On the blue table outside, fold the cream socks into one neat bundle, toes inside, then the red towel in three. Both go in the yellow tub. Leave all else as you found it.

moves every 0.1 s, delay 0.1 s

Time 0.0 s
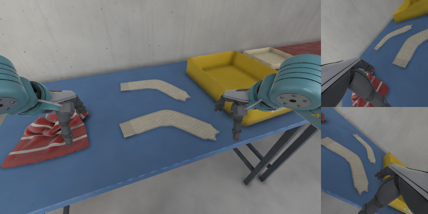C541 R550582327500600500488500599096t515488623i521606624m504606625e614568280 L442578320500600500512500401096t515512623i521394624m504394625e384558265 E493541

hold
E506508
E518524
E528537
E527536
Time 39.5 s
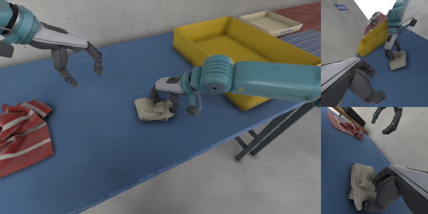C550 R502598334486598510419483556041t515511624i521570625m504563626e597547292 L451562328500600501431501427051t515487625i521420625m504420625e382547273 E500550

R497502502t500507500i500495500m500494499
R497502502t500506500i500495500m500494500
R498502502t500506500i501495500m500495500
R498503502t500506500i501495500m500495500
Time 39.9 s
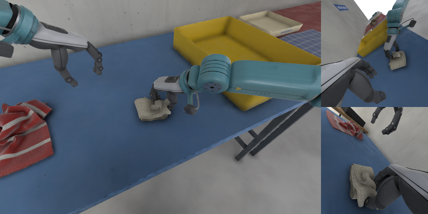C550 R501598335485598510419482556029t515517624i521564625m504557626e595547292 L451562328500600501431501427051t515487625i521420625m504420625e382547273 E500550

R498503502t500506500i500495500m500494499
R498503502t500507500i500495500m500494500
R498503502t500507500i500495500m500494500
R498503501t499507500i500495500m500494499
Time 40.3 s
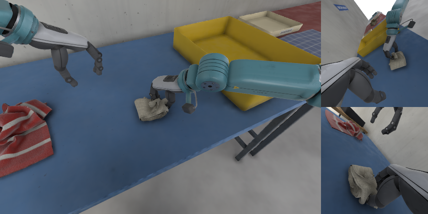C550 R500598336485598510419482556020t516522625i521560625m504553626e595547293 L451562328500600501431501427051t515487625i521420625m504420625e382547274 E500550

Rt499508500i500495500m500494499
Rt499503500i500495500
Rt499506499i500497500m501497499
Rt500512498i500495499m501495498
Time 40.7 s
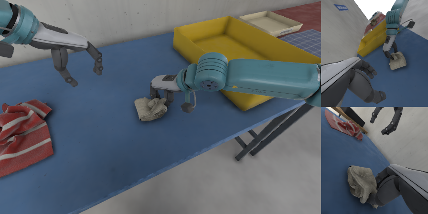C550 R499597336485598510419482556016t516522626i521556626m503551627e594547293 L451562328500600501431501427051t515487625i521420625m504420625e382547274 E500550

Rt500510499i500496499
Rt500514497i499493497m500493497
Rt500519495i499489496m501491496
Rt501521494i499488495m501491495
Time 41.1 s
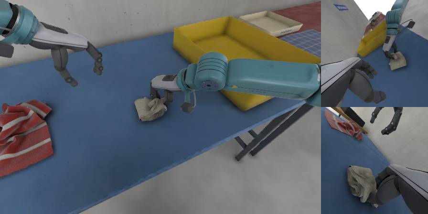C550 R499597336485598510419482556011t516527625i521554626m504550627e594547293 L451562328500600501431501427051t515487625i521420625m504420625e382547274 E500550

Ri499489496
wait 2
R498491503
R494476505
R491461508
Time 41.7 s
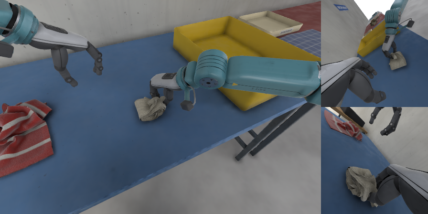C550 R499594337486598510419483556010t516528625i521553625m504550627e593546293 L451562328500600501431501427051t515487625i521420625m504420625e382547273 E500550

R492452509
R502450512499504500500
R513452514499509499500
R523456515498512498500
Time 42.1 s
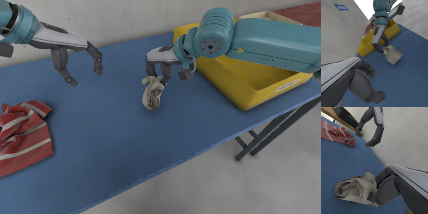C550 R499573342487599510423484561010t516528625i520554625m504550627e591534295 L451562328500600501431501427051t515487625i521420625m504420625e382547273 E500550

R529459516498513498500
R532462516498514499500e511475491
R533462516499514499500
R532463516498514498500 L500500500
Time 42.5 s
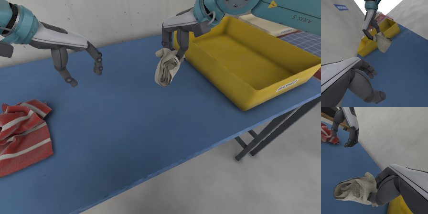C550 R512556349491599509436487576010t515528625i520553625m504550627e595523291 L451562328500600501431501427051t515487625i521420625m504420625e382547273 E500550

R530465515498513498500
R523473512499510498500
R516481508499507499500
R508490504
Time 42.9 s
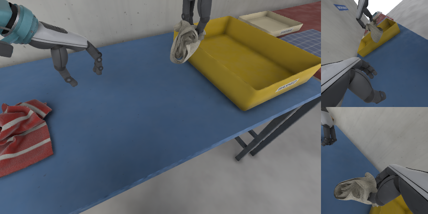C550 R523544354494600508448490585010t515528625i520553625m504550627e595517289 L451562328500600501431501427051t515487625i521420625m504420625e382547273 E500550

hold
hold
hold
hold
